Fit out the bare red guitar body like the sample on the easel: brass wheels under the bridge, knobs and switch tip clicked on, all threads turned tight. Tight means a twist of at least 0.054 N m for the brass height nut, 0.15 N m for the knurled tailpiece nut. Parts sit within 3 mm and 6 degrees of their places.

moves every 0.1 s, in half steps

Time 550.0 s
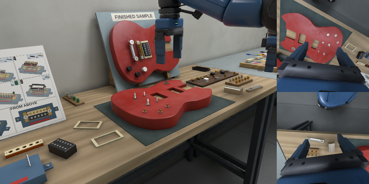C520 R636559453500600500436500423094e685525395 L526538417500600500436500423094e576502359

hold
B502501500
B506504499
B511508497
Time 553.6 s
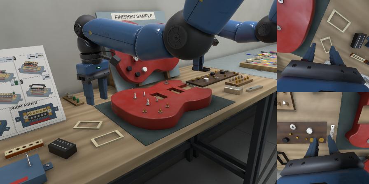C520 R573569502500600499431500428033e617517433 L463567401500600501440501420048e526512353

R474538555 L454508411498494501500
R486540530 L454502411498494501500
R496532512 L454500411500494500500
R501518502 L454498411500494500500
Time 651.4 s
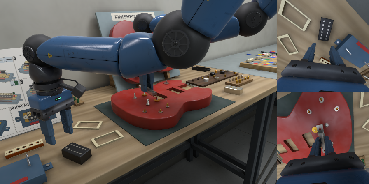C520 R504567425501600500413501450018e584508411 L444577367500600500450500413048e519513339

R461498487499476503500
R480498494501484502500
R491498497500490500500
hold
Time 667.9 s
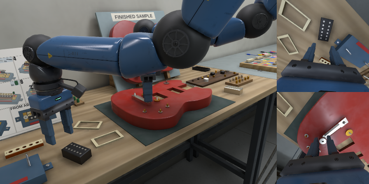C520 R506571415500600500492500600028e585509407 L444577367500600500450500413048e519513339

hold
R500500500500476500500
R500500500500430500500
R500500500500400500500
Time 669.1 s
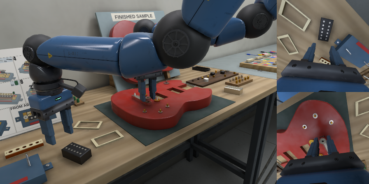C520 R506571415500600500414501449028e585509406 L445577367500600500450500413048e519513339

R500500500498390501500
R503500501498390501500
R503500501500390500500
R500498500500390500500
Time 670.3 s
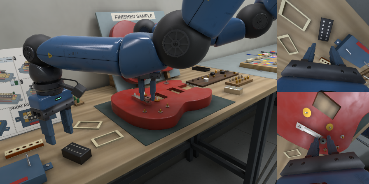C520 R506572415500600500599500490028e585509407 L445577367500600500450500413048e519513339

R500498500498390501500
R500498500498390501500
R500500500500390500500
R502500499500390500500
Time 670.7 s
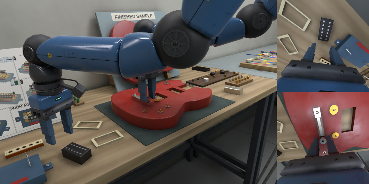C520 R506571415500600500574500567028e585509407 L445577367500600500450500413048e519513339

R502500499500390500500
R500500500500416500500
R500498500500460500500
hold
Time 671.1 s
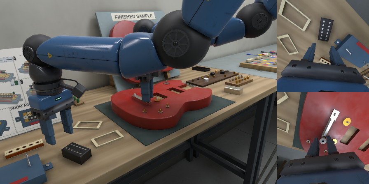C520 R506571415501600500534500594028e585509407 L444577367500600500450500413048e519513339

hold
R500500500500500500483
hold
hold
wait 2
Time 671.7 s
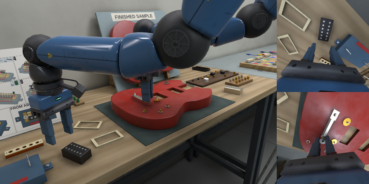C520 R506571415501600500534500594021e585509407 L445577367500600500450500413048e519513339

hold
R500500500500524500500
R500500500500570500500
R500500500501600502500
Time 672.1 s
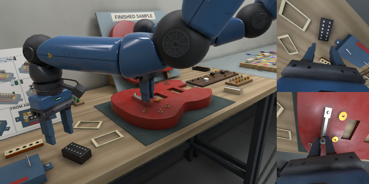C520 R506571415500600500564500577021e585509407 L445577367500600500450500413048e519513339

R500500500501608502500
R500500500500610500500
R500500500500610500500
R500500500500610500500
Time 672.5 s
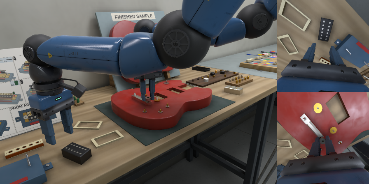C520 R506571416500600500599500516020e585509407 L445577367500600500450500413048e519513339

R500500500500610500500
R500500500500610500500
R500500500500610500500
R500500500500610500500
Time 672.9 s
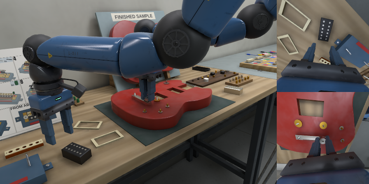C520 R506571415500600500571500429020e586509407 L445577367500600500450500413048e519513339

R500500500500612500500
R500500500500612500500
R500500500500610500500
R500500500500610500500
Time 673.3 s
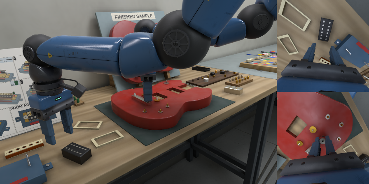C520 R506571415499600500494500400020e586509407 L445577367500600500450500413048e519513339

R500500500500610500500
R500500500500610500500
R500500500500610500500
R500500500500610500500
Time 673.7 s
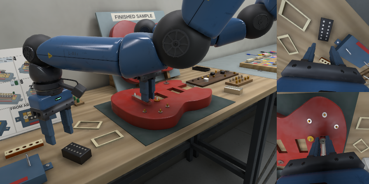C520 R506572415500600500422500437020e586509406 L445577367500600500450500413048e519513339

R500500500500610500500
R500500500500612500500
R500500500500610500500
R500500500499610498500
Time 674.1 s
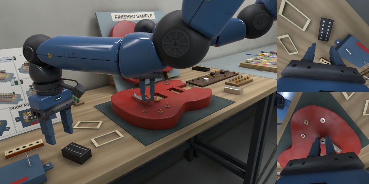C520 R506572415499600500400499505020e586509406 L445577367500600500450500413048e519513339

R500500500499610498500
R501500502502610499500
R501500502502612499500
R500500500500612500500
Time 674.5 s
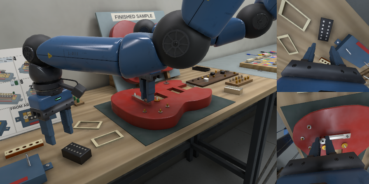C520 R506572415500600500446500584020e585509406 L444577367500600500450500413048e519513339

R500500500500610500500
R500500500500584500500
R500500500500540500500
R500500500500510500500
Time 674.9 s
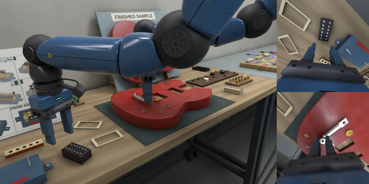C520 R506572415500600500491500600020e585509407 L445577367500600500450500413048e519513339

hold
hold
R500500500500500500510
R500500500500500500508
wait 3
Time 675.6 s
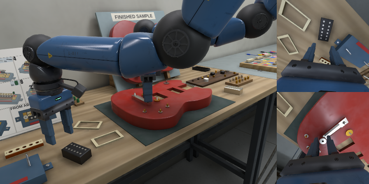C520 R506572415500600500492500600028e585509407 L445577367500600500450500413048e519513339

hold
R502498499500476500500
R502498499500430500500
R500500500500400500500
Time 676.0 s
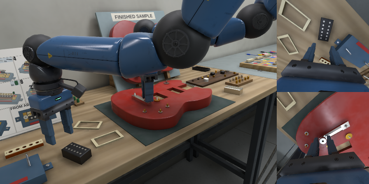C520 R506572415500600500477500597028e585509406 L444577367500600500450500413048e519513339

R500500500500392500500
R500498500500390500500
R500500500500390500500
R501500502500390500500
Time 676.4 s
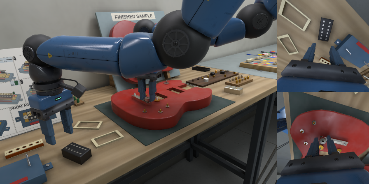C520 R506572415500600500413500550028e585509406 L444577367500600500450500413048e519513339

R503500501500390500500
R502498499500390500500
R500498500500390500500
R500500500499390498500
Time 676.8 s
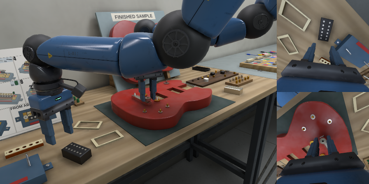C520 R506571415500600501409500459028e586509406 L445577367500600500450500413048e519513339

R500500500499390498500
R500500500500390500500
R500500500500390500500
R500498500500390500500
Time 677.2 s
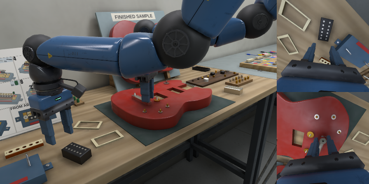C520 R506572416500600500469500405028e585509406 L444577367500600500450500413048e519513339

R500498500500390500500
R502500499500390500500
R502500499500390500500
R500500500500390500500
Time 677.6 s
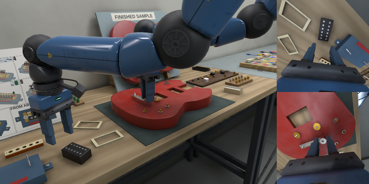C520 R506572415500600500550500413028e586509406 L445577367500600500450500413048e519513339

R500500500500390500500
R500498500500390500500
R500498500500390500500
R500500500500390500500
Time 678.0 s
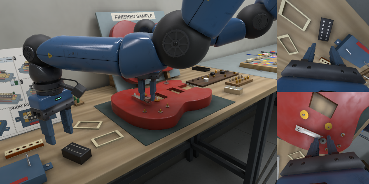C520 R506572415500600500595500469028e586509406 L444577367500600500450500413048e519513339

R500500500500390500500
R502500499500388500500
R502498499500390500500
R500498500499390498500
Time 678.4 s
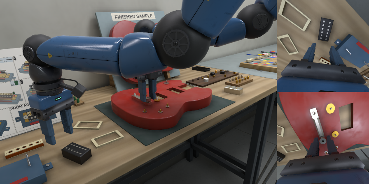C520 R506572415500600500581500559028e586509406 L444577367500600500450500413048e519513339

R500500500500390500500
R500500500498414501500
R502500499500460500500
R500498500500490500500
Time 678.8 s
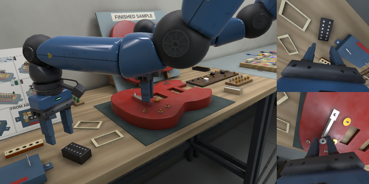C520 R506572415500600500534500594028e585509407 L444577367500600500450500413048e519513339

hold
R500500500500500500483
hold
hold
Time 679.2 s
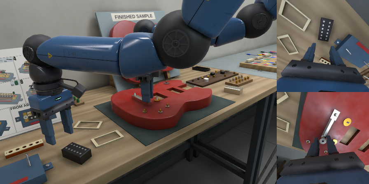C520 R506572415500600500533500594022e585509407 L445577367500600500450500413048e519513339

hold
hold
hold
R500498500500526500500
R500498500500570500500
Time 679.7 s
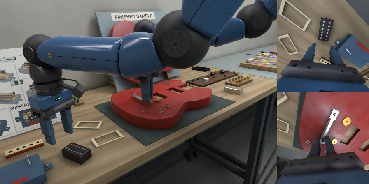C520 R506572415500600500540500592021e585509407 L445577367500600500450500413048e519513339

R500498500500600500500
R500498500500610500500
R500498500500610500500
R500498500500610500500
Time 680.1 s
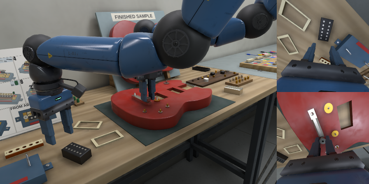C520 R506572415500600500593500536021e585509407 L445577367500600500450500413048e519513339

R500498500500610500500
R500498500500610500500
R500498500502610499500
R500498500502610499500
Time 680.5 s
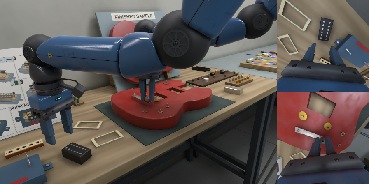C520 R506572415500600500589500455021e586509407 L445577367500600500450500413048e519513339

R500498500500612500500
R500498500500610500500
R500498500500610500500
R500498500500610500500
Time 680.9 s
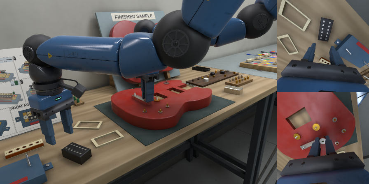C520 R506572415500600500526500403021e586509406 L444577367500600500450500413048e519513339

R500498500500610500500
R500498500500610500500
R500498500500610500500
R500498500500612500500
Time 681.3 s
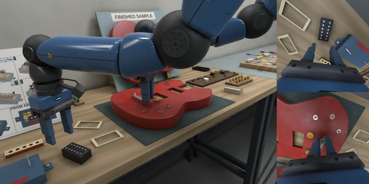C520 R506572415500600500446500416021e586509406 L444577367500600500450500413048e519513339

R500498500500612500500
R500498500500610500500
R500498500500610500500
R500498500502610499500
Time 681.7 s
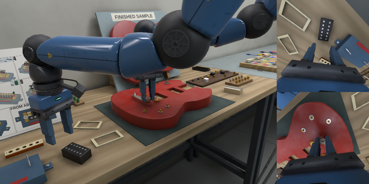C520 R506572415500600500401500485021e586509406 L444577367500600500450500413048e519513339

R500498500502610499500
R500498500500610500500
R500498500500610500500
R500498500500610500500
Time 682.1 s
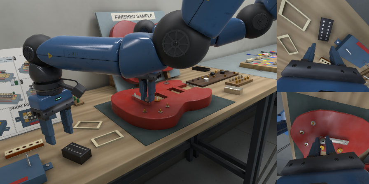C520 R506572415500600500422500563021e585509406 L444577367500600500450500413048e519513339

R500498500500610500500
R500498500500610500500
R500498500500586500500
R500498500500542500500
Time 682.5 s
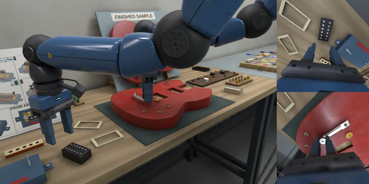C520 R506572415500600500488500599021e585509407 L445577367500600500450500413048e519513339

hold
hold
R500498500500500500510
R500498500500500500507
hold
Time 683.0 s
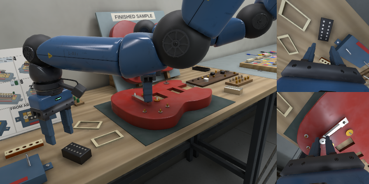C520 R506572415500600500492500600022e585509407 L445577367500600500450500413048e519513339

hold
R502500499500492500500
R502500499500456500500
R502500499500418500500
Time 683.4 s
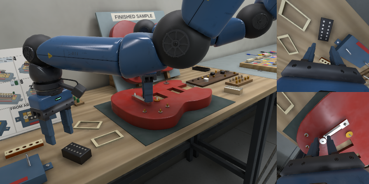C520 R506572415500600500478500598028e585509407 L444577367500600500450500413048e519513339

R500500500500400500500
R501500502500398500500
R501500502500398500500
R502500499500398500500
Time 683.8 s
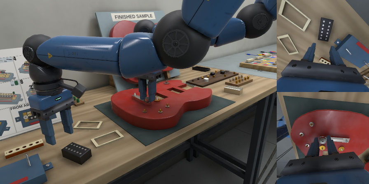C520 R506572416500600500417500555028e585509407 L444577367500600500450500413048e519513339

R502500499500398500500
R500500500500396500500
R500498500500396500500
R500498500500398500500
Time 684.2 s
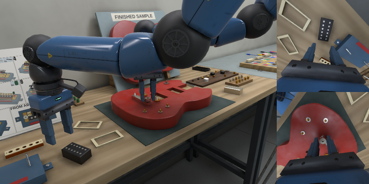C520 R506572415500600500402500480028e586509406 L445577367500600500450500413048e519513339

R500500500500398500500
R500500500500398500500
R500500500500398500500
R500500500500396500500
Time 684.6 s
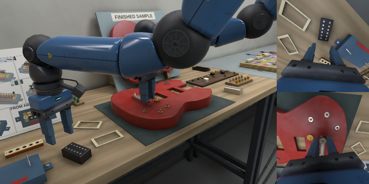C520 R506572415499600500444500417028e586509406 L445577367500600500450500413048e519513339

R502498499500396500500
R502498499500398500500
R500500500500398500500
R500500500500398500500
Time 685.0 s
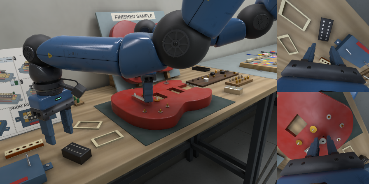C520 R506572415499600500509500400028e586509407 L445577367500600500450500413048e519513339

R500498500500398500500
R500500500500396500500
R500500500500396500500
R500498500500398500500
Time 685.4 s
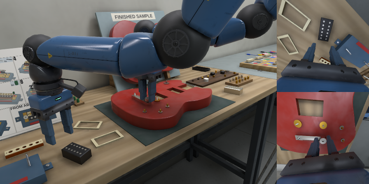C520 R506572415500600500583500444028e585509407 L444577367500600500450500413048e519513339

R502498499500398500500
R502500499500396500500
R500500500500396500500
R500500500500398500500
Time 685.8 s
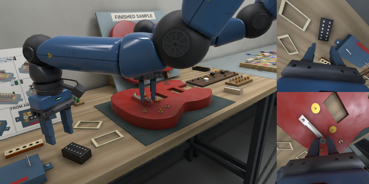C520 R506572415500600500598500519028e585509407 L445577367500600500450500413048e519513339

R500500500500398500500
R500500500500398500500
R500498500498398501500
R502498499498404501500
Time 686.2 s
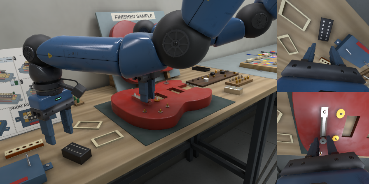C520 R506572415500600500557500582028e585509407 L444577367500600500450500413048e519513339

R502500499500440500500
R500500500
R500498500500496500500
R500498500500500500484
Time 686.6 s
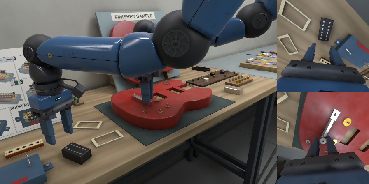C520 R506572415501600500533500595028e585509407 L445577367500600500450500413048e519513339

hold
hold
hold
hold
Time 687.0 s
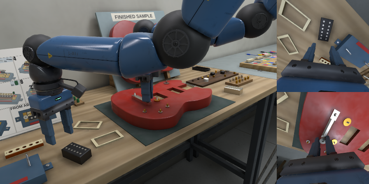C520 R506572415501600500533500594021e585509407 L445577367500600500450500413048e519513339

R500500500
R500500500500508500500
R500500500501546502500
R500500500501588502500
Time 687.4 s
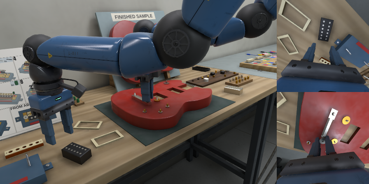C520 R506572415500600500547500588020e585509407 L445577367500600500450500413048e519513339

R500500500500606500500
R500500500500610500500
R500500500500610500500
R500500500500610500500
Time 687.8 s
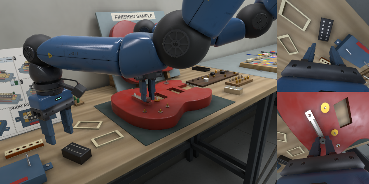C520 R506572416500600500597500526020e585509407 L445577367500600500450500413048e519513339

R500500500500610500500
R500500500500610500500
R500500500500610500500
R500500500500610500500
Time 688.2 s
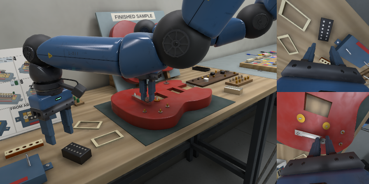C520 R506572415500600500584500446020e586509407 L445577367500600500450500413048e519513339

R500500500500610500500
R500500500502610499500
R500500500502610499500
R500500500500610500500
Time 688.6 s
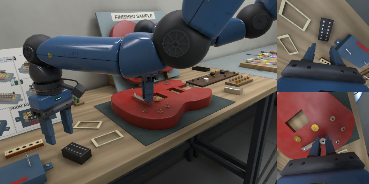C520 R506572415500600500516500401020e585509407 L445577367500600500450500413048e519513339

R500500500501610502500
R500500500500610500500
R500500500500612500500
R500500500500612500500
